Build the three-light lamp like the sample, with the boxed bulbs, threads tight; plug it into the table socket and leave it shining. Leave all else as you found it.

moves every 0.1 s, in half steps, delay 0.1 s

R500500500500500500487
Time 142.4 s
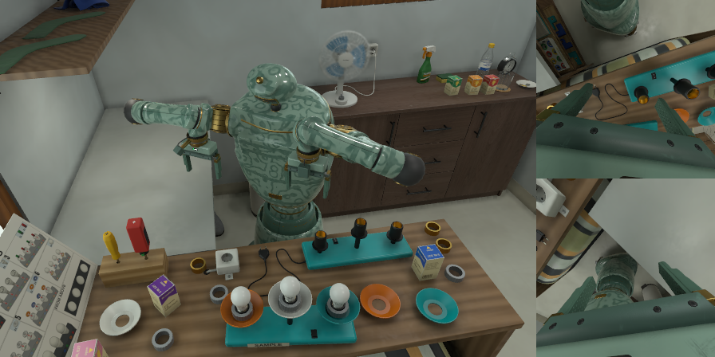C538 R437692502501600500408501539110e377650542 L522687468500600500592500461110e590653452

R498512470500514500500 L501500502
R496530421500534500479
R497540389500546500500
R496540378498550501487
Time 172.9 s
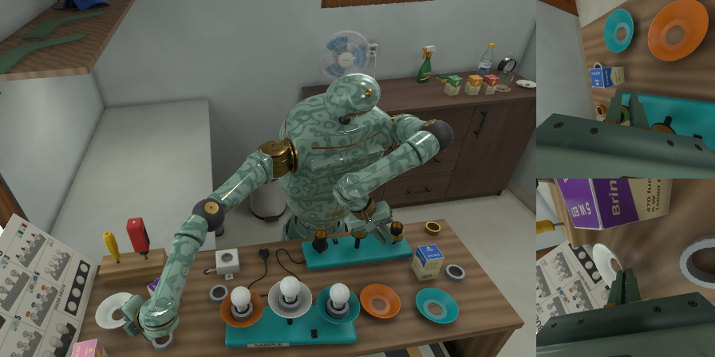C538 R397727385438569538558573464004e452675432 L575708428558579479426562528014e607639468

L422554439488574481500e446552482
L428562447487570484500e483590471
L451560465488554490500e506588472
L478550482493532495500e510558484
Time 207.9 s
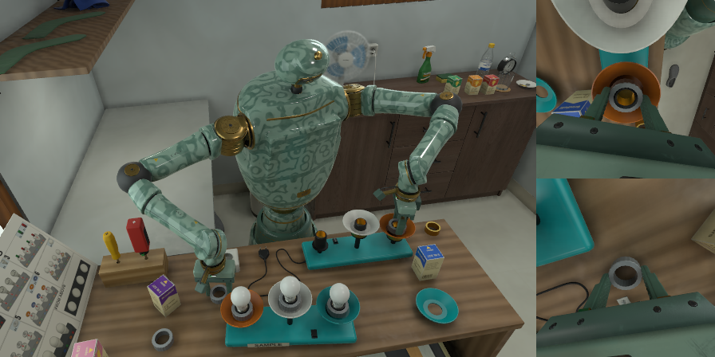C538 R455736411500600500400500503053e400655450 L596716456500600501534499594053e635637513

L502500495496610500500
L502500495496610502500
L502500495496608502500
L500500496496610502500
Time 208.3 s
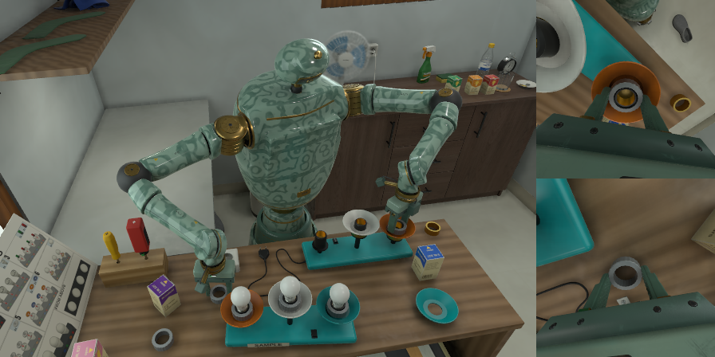C538 R455736411500600500400500503053e400655450 L596716456500600501591499541053e634634512

L502500495496602502500
L503500496496564502500
L503498496496524502500
L503498496498506501500
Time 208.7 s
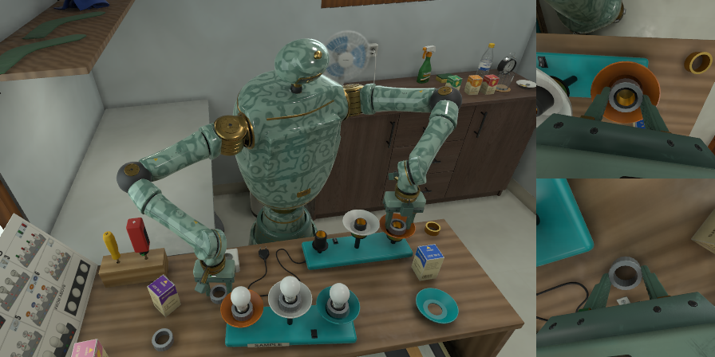C538 R455736411500600500400500503053e400655450 L595716456500600500600500494053e634633512

hold
L500500500500500500500
hold
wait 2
L501500497498458501510
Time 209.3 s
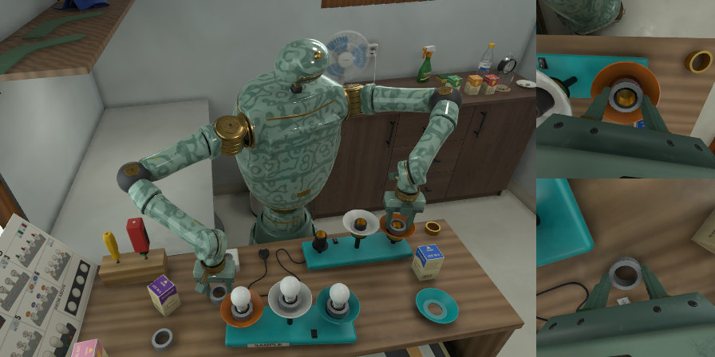C538 R455736411500600500400500503053e400655450 L595716456500600501600500494053e634632512

L503498496498412501500
L503498496500396500500
L500500500501394502500
L498500501501392502500
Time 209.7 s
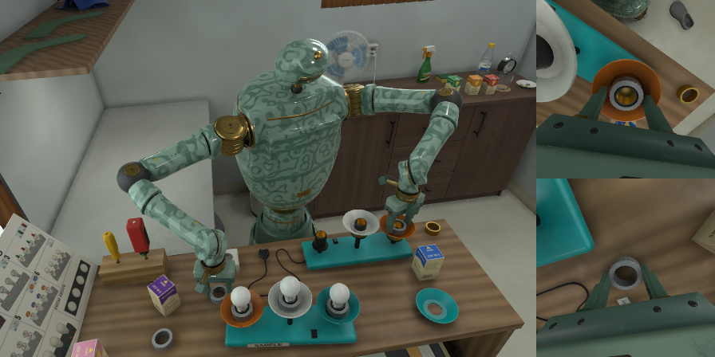C538 R455736411500600500400500503053e400655450 L596716455500600500579500561063e635635513

L501500502502394499500
L501498502502394499500
L499500503500394500500
L498500501500394500500
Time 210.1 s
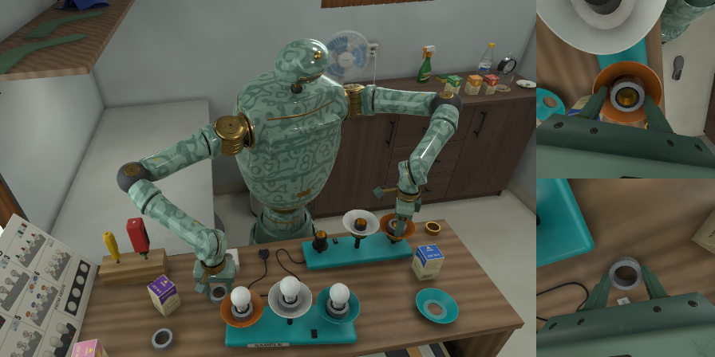C538 R455736411500600500400500503053e400655450 L596716456500600500510500600063e636638513

L500500500500394500500
L500498500500394500500
L501498502500394500500
L499500503500394500500
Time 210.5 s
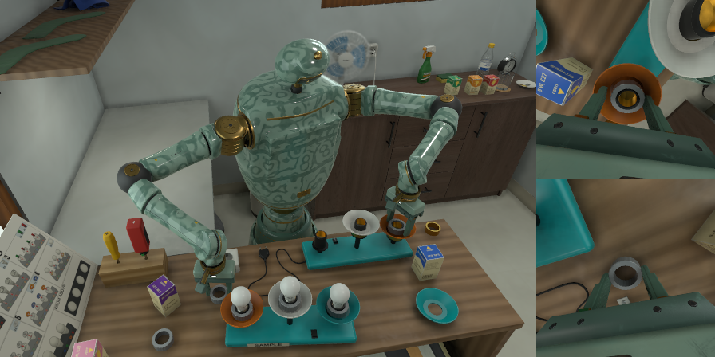C538 R455736411500600500400500503053e400655450 L596716456500600500435500576063e637641514

L499500503502394499500
L498500501503394501500
L500498500500394500500
L501500502500394500500
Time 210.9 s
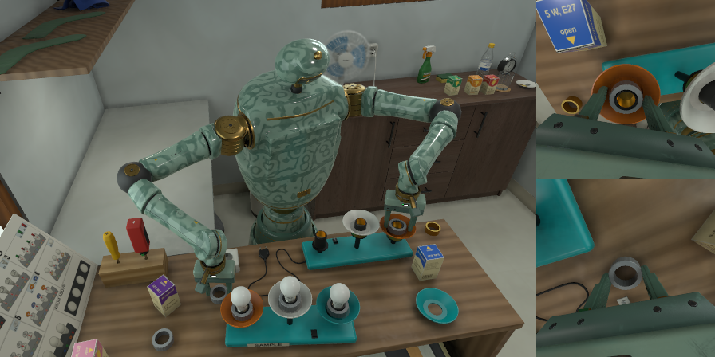C538 R455736411500600500400500503053e400655450 L596716456500600500400500505063e637645514

L500500500500394500500
L500500500502394499500
L499498503502394499500
L499500503500394500500
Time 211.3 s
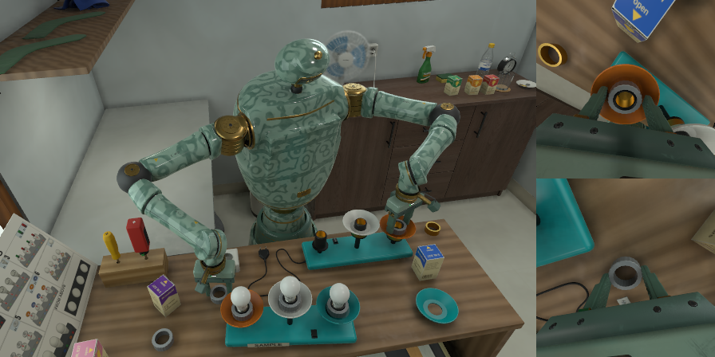C538 R455736411500600500400500503053e400655450 L596716456500600500427500432063e638649515

L500500500500394500500
L500500500502394499500
L498500501502394499500
L498500501500394500500
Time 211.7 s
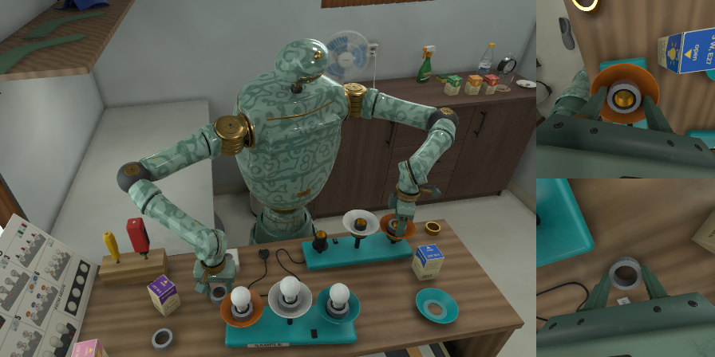C538 R455736411500600500400500503053e400655450 L595716456500600500499500400063e638654515

L501498502500394500500
L501498502500394500500
L498500501502394499500
L498500501502394499500
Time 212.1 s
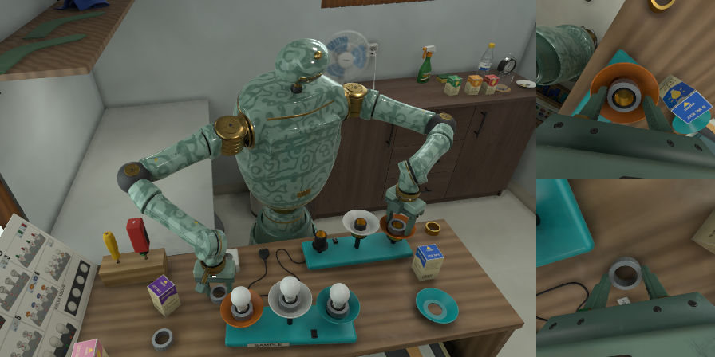C538 R455736411500600500400500503053e400655450 L595716456500600500572500430063e638660516

L500500500500410500487
L500500500500484500500
L502500499500562500500
L502500499498600501500
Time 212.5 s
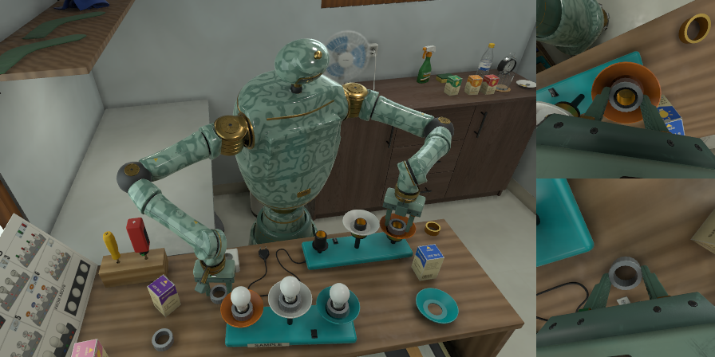C538 R455736411500600500400500503053e400655450 L595716456500600501582501443053e637661516

L504500498498610501496
L504500498497610499500
L504500498497610499500
L504500498497610499500
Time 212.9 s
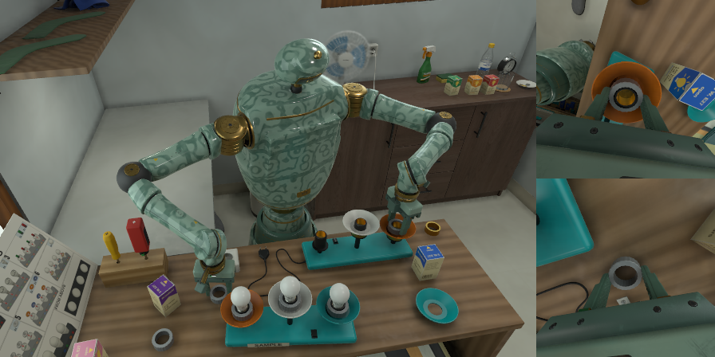C538 R455736411500600500400500503053e400655450 L595716456499600501515501401053e638656515

L505500497497608499500
L504500495497608499500
L504500495496610500500
L504500495496610502500
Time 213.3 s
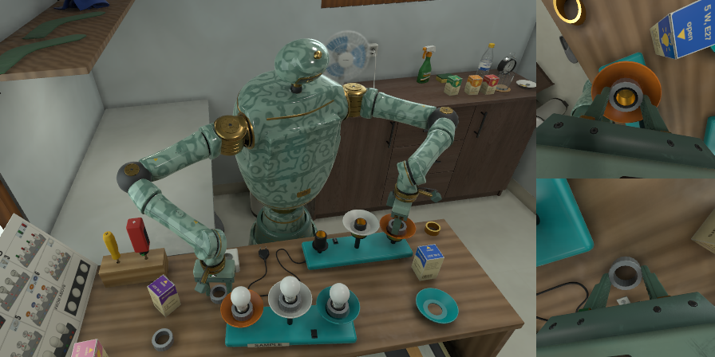C538 R455736411500600500400500503053e400655450 L595716457500600501439501421053e638651515

L504500494496610502500
L504500494496610500500
L502500495496610500500
L502500495496610502500
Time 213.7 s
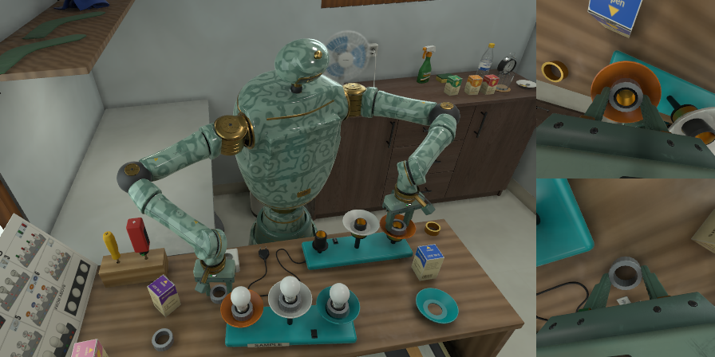C538 R455736411500600500400500503053e400655450 L595716457501600501400501490053e637647514

L501500493496608502500
L501500493496610502500
L499500494496610502500e496476497
L499500494496610502500
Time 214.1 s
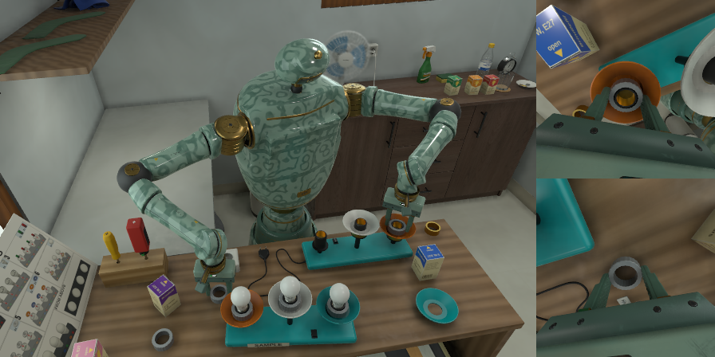C538 R455736411500600500400500503053e400655450 L596716457501600501424500565053e637642514

L499500494498610501500
L497500495498610501500
L497500495498610501500
L497500495498610501500
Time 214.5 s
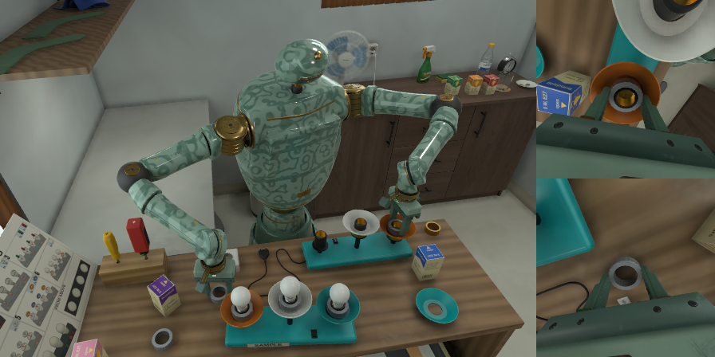C538 R455736411500600500400500503053e400655450 L596717456501600501495500600053e636639513

L498500496497610504500
L498500496497610504500
L498500496498608501500
L496500497496610502500
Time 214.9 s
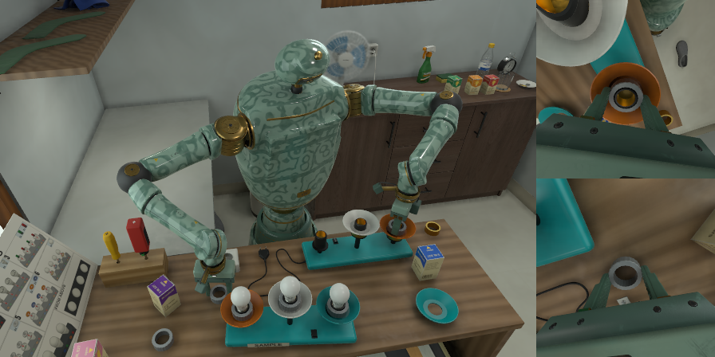C538 R455736411500600500400500503053e400655450 L596717456500600501569499573053e635636512

L496500497496610502500
L498500496496610502500
L499500498496602502500
L499498498498564501500
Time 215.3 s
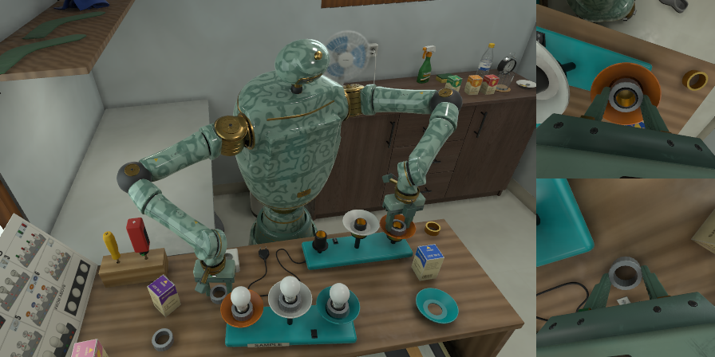C538 R455736411500600500400500503053e400655450 L595717456501600500600499502053e634634512

L499498498499524503500
hold
hold
L499498498499458503510
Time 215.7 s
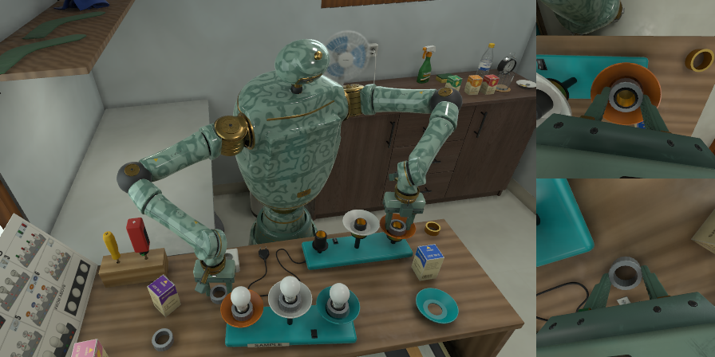C538 R455736411500600500400500503053e400655450 L595717456500600500600500492053e634633512

L499498498501414502500
L500500500501398502500
L501500502500396500500
L501500502500396500500
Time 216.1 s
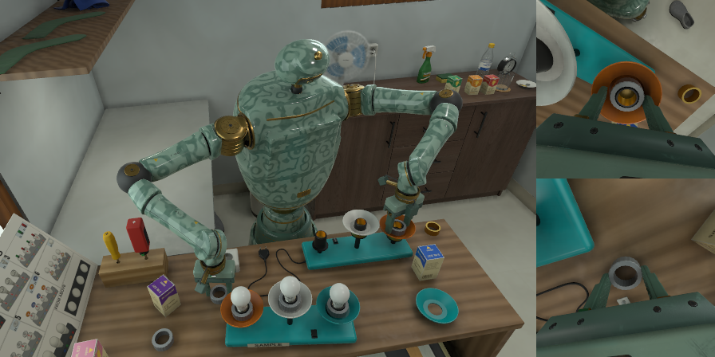C538 R455736411500600500400500503053e400655450 L595717456500600500581500559062e635636512

L500500500500396500497e504508503
L500500500500396500500
L499500503501396502500
L499500503501396502500
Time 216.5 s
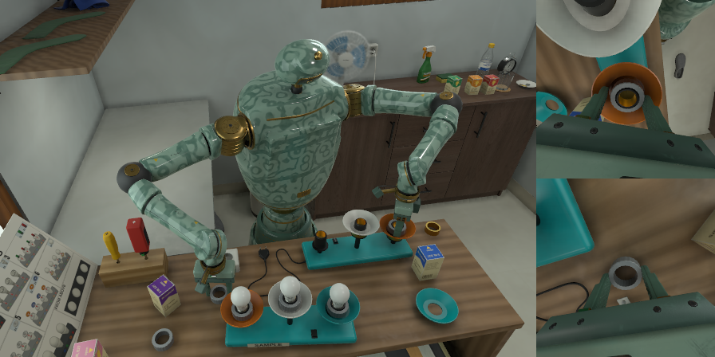C538 R455736411500600500400500503053e400655450 L595717456500600500514500599059e636638513

L500500500502396499500
L500500500502396499500
L500500500500396500503
L501500502500396500500
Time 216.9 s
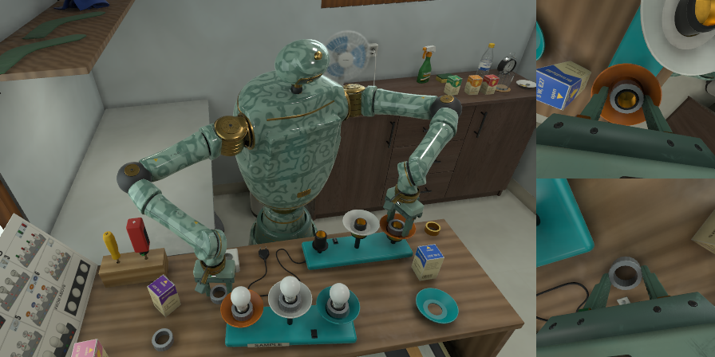C538 R455736411500600500400500503053e400655450 L595717456500600500440500580060e636642513

L501500502502396499500
L498500501502396499500
L500500500500396500500
L501500502500396500500
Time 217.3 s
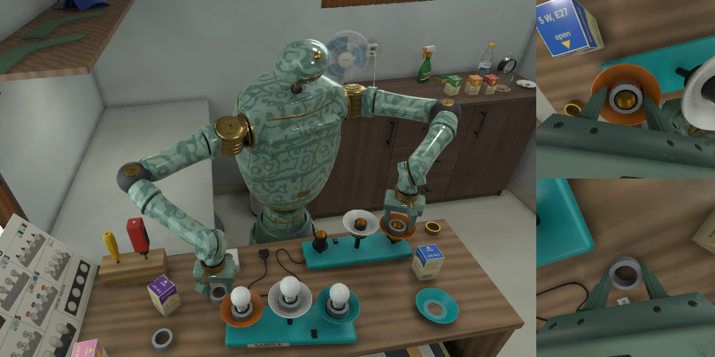C538 R455736411500600500400500503053e400655450 L595716456500600500401500513062e637645514

L501500502500396500500
L498502501500396500500
L498502501502396499500
L500500500502396499500
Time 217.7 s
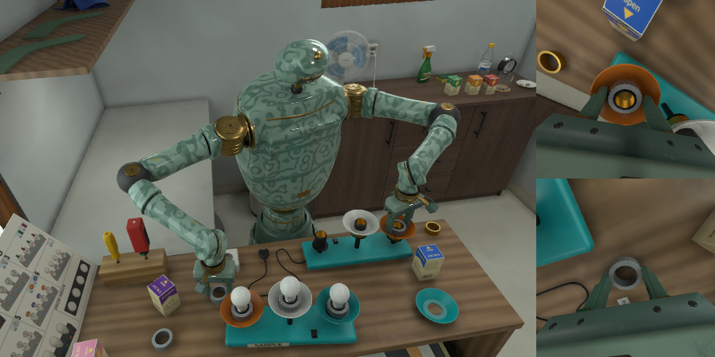C538 R455736411500600500400500503053e400655450 L595717456500600500421501439062e638649514

L500500500500396500500
L501500502500396500500
L501502502500396500500
L500502500500396500500
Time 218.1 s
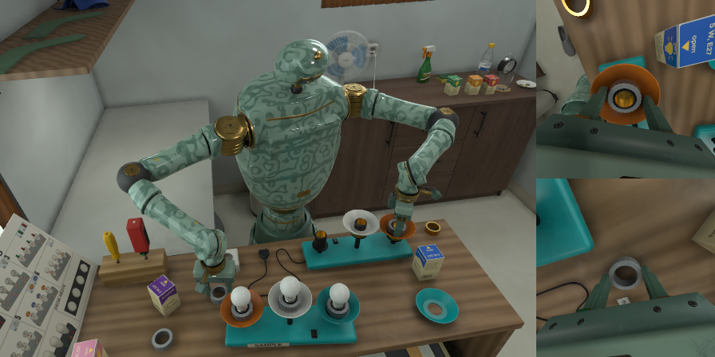C538 R455736411500600500400500503053e400655450 L596716456500600500488500401062e638654515

L500500500501410502490
L500500500501482502490
L501500497500558500496
L501500497499594498500
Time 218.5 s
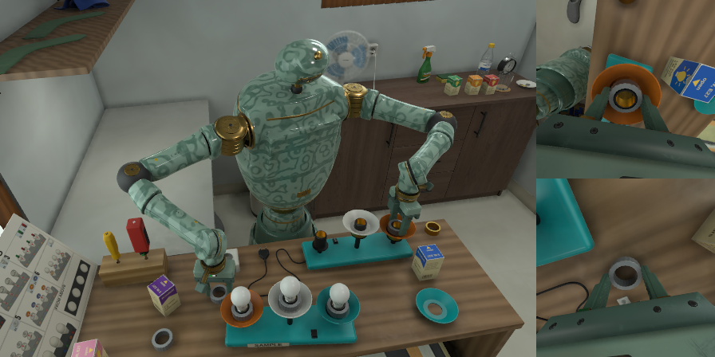C538 R455736411500600500400500503053e400655450 L595717456499600501505501400053e638656516

L501500497497602499495
L501500497498604501500
L501500497498604501500
L501500497498602501500
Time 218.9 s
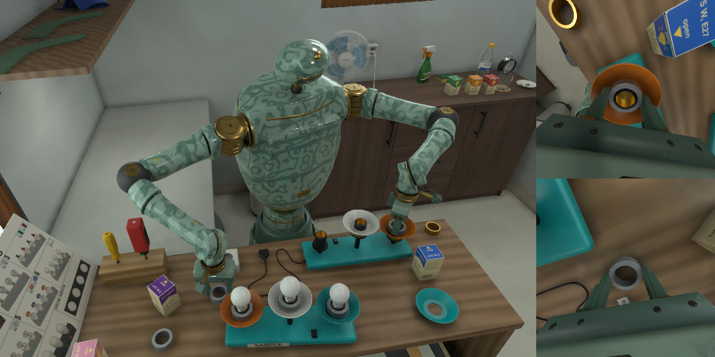C538 R455736411500600500400500503053e400655450 L595717456500600501435501424053e638651515

L501500497496602502500e500472500
L501498497496602502500
L501498497496602502500
L501498497496604502500
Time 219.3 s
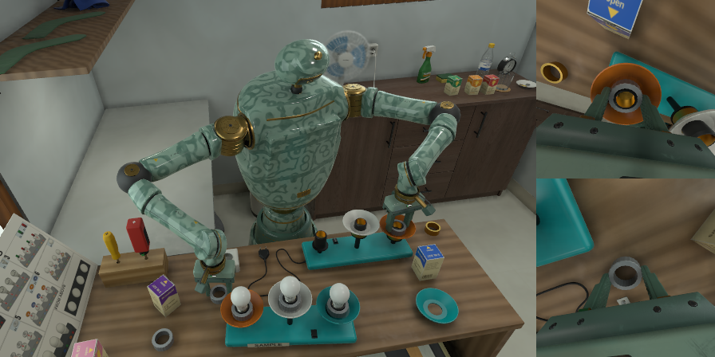C538 R455736411500600500400500503053e400655450 L595717456501600501401501489053e637646514

L501498497496604502500
L501498497498602501500
L501498497498602501500
L501498497498602501500
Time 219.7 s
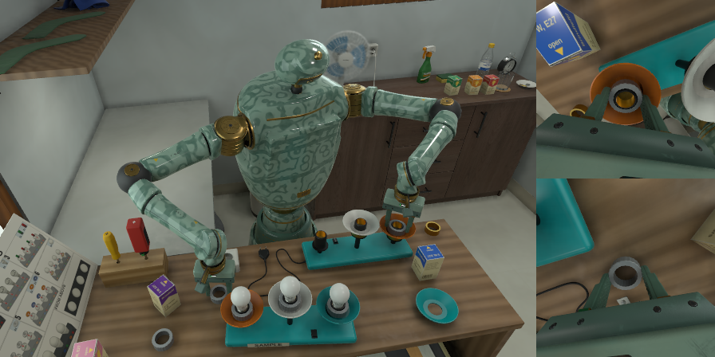C538 R455736411500600500400500503053e400655450 L595717456501600501420500560053e637642513

L501498497498602501500
L501498497498602501500
L501496497498604501500
L501496497499604503500
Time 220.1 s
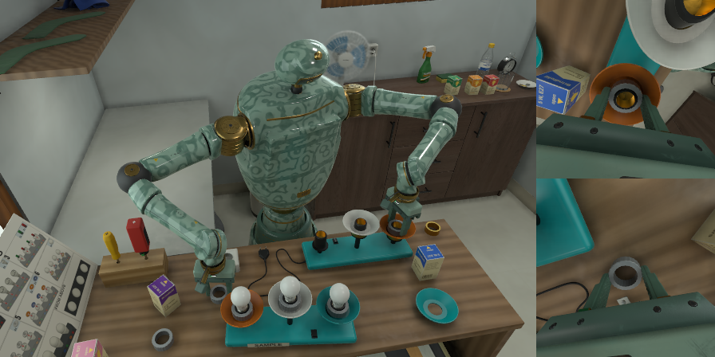C538 R455736411500600500400500503053e400655450 L595717456501600500483500599053e636639513

L501496497498600501500
L500496496498588501500
L500496496498578501500
L500496496498574501500
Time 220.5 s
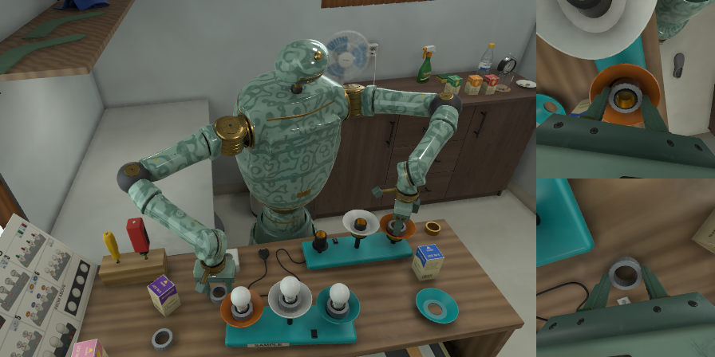C538 R455736411500600500400500503053e400655450 L595717456500600501547499588053e635637513

L500496496496570502500
L500496496497548499500
hold
L499496498498508501492
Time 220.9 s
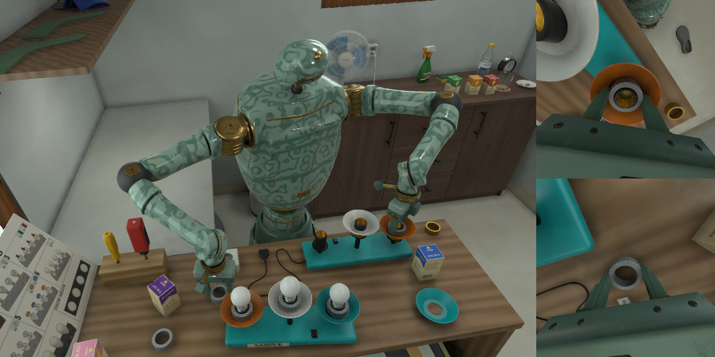C538 R455736411500600500400500503053e400655450 L596717456500600500571499570054e635636512

L499496498498506501500
L498496496498506501504
hold
hold
L500500500500500500500
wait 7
L500500500500500500510
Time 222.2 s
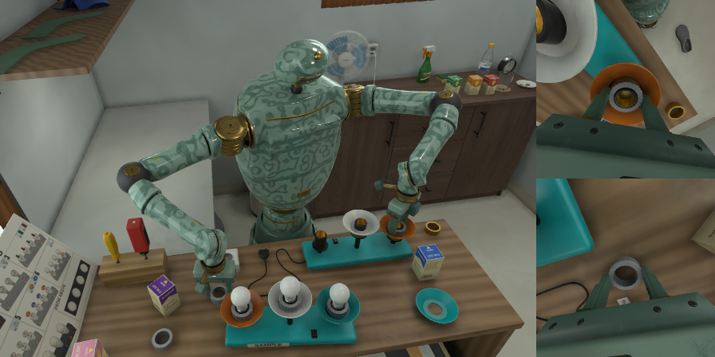C538 R455736411500600500400500503053e400655450 L596717456500600501572499570054e635636512

L500500500500500500508
L501500502
hold
R501488502500498500500 L501490502498502501500
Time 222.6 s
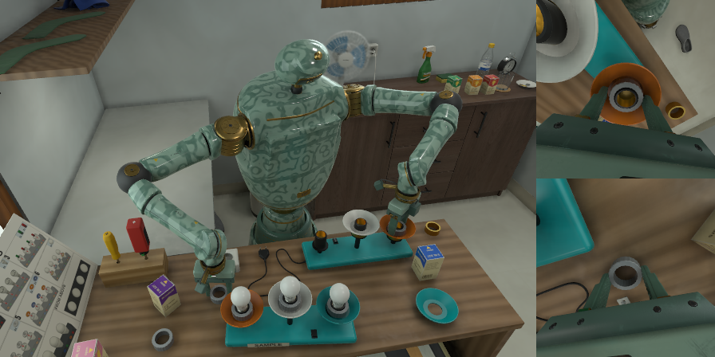C538 R455736411500600500400500503053e400655450 L596717456500600501572499570061e635636512

R508448503500496500500 L500450500498504501500
R522412507500492500500 L506416504498504501500
R553408516500482500500 L539424519499506498500
R586422524500474500500 L574452534500506500504
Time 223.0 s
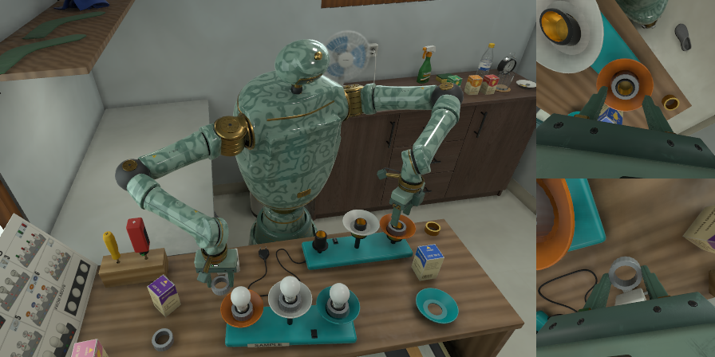C538 R461721412500600500400500496053e400653450 L599703458500600499574500567062e637629518

R606436527500472500500 L593488542501506502500
R612444531500470500500 L600518546500506500500
R611450533500470500500 L598536542499506498500
R611454533500472500500 L592550540499506498500
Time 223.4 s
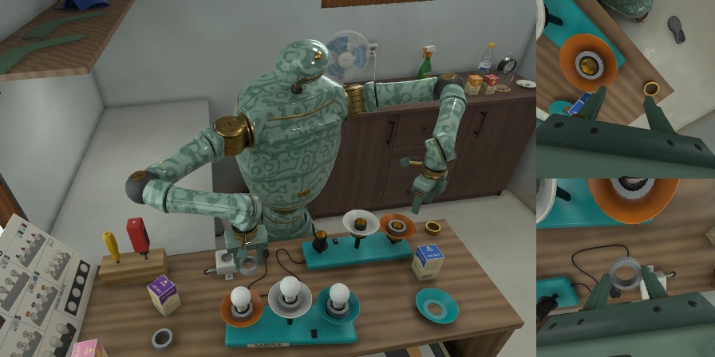C538 R485709419500600500404500474053e414655435 L620705467500600499577501564066e644632535

R613456532500472500500e600490431 L584566538500506500500
R615458531500470500500 L570576532500504500500
R615462531502470499500 L541568519499502498500
R615464531502472499500 L515552508499502498500
